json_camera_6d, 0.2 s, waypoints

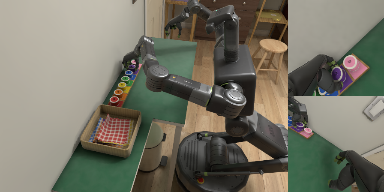R 197 -411 1397, 0 74 67, -93 -24 27, 59, tips 15 9 125, 24 84 125, 6 84 125, -10 40 66, -22 39 60. L -78 -179 1310, 1 75 66, 92 26 -30, 42, tips 15 -16 125, 23 -73 125, 7 -73 125, -10 -43 56, -22 -42 51. Base. Camera 1598, -1 -75 -67
{"right": {"position": [0.197, -0.411, 1.397], "rotation": [-0.360, 0.623, -0.694, -0.933, -0.240, 0.269], "gripper": 0.059, "thumb": [0.015, 0.009, 0.125], "index": [0.024, 0.084, 0.125], "middle": [0.006, 0.084, 0.125], "ring": [-0.010, 0.040, 0.066], "little": [-0.022, 0.039, 0.060]}, "left": {"position": [-0.078, -0.179, 1.310], "rotation": [0.397, -0.610, 0.686, 0.918, 0.259, -0.301], "gripper": 0.042, "thumb": [0.015, -0.016, 0.125], "index": [0.023, -0.073, 0.125], "middle": [0.007, -0.073, 0.125], "ring": [-0.010, -0.043, 0.056], "little": [-0.022, -0.042, 0.051]}, "base": [0.000, 0.000, 0.000]}

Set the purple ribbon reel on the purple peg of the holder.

{"right": {"position": [0.196, -0.411, 1.397], "rotation": [-0.360, 0.624, -0.694, -0.933, -0.239, 0.269], "gripper": 0.059, "thumb": [0.015, 0.009, 0.125], "index": [0.024, 0.084, 0.125], "middle": [0.006, 0.084, 0.125], "ring": [-0.010, 0.040, 0.065], "little": [-0.021, 0.039, 0.060]}, "left": {"position": [-0.078, -0.179, 1.310], "rotation": [0.397, -0.610, 0.686, 0.918, 0.259, -0.301], "gripper": 0.044, "thumb": [0.015, -0.015, 0.125], "index": [0.023, -0.075, 0.125], "middle": [0.007, -0.074, 0.125], "ring": [-0.010, -0.043, 0.056], "little": [-0.022, -0.042, 0.051]}, "base": [0.000, 0.000, 0.000]}
